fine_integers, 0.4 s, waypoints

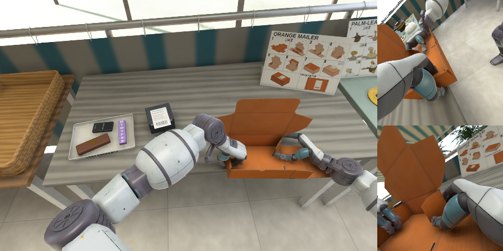R 641 -103 801, 20 90 -38, 96 -9 28, 46, tips 28 26 153, 30 93 155, 6 92 154. L 583 118 804, 6 10 -99, 4 99 11, 11, tips 20 -42 151, 27 -70 153, 6 -77 150. Base. Camera 167 278 1590, 63 -1 -78, -7 -100 -4
64071,-10342,80063,-15040,-16467,-12891,4599,2751,2590,15261,2999,9295,15481,601,9164,15407,58346,11841,80375,693,30762,1630,1095,1982,-4232,15144,2741,-7047,15268,646,-7688,15043,0,0,0

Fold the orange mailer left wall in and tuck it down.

64023,-10262,79718,-15040,-16544,-12889,4750,2149,2255,15365,2998,9072,15479,601,8964,15507,58385,11797,83196,626,30573,581,1095,1984,-4402,15046,2648,-7304,15249,645,-7631,15046,46,-14,4
